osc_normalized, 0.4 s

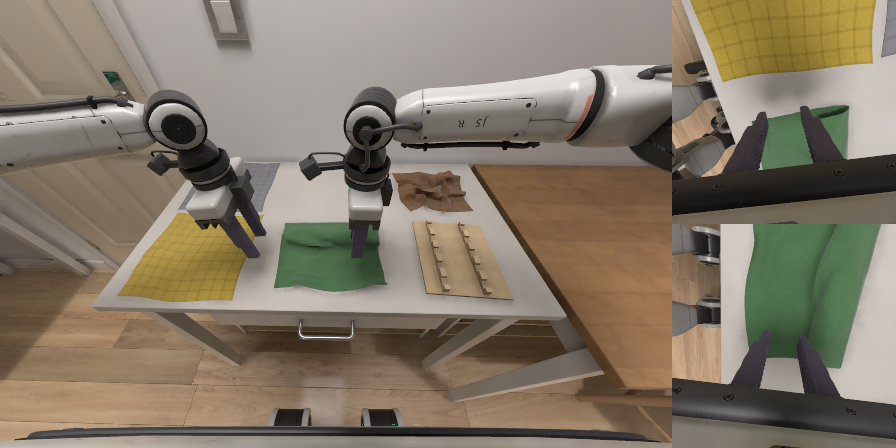R 437 -44 879, 0 0 -100, 100 -3 0, 38. L 440 172 878, 0 -13 -99, 100 -2 0, 47. Base. Head 0 48. Camera 149 0 1260, 67 0 -74, 0 -100 0

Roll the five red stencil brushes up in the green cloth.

[-0.196, -0.180, -0.092, 0.006, -0.008, 0.012, 0.49, -0.201, -0.227, -0.080, 0.169, 0.005, 0.014, 0.36, 0.000, 0.000, 0.000, 0.000, 0.000]
